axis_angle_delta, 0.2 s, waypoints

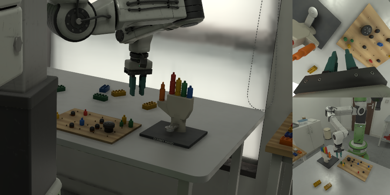R 839 -108 143, 0 0 -100, -51 86 0, 27. Base. Camera -857 -365 651, 95 12 -29, 15 -99 6

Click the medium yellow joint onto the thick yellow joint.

position: -0.1 2.4 -4.1; rotation: 0.00 0.00 -1.00 7.5
base: 0.0 0.0 0.0
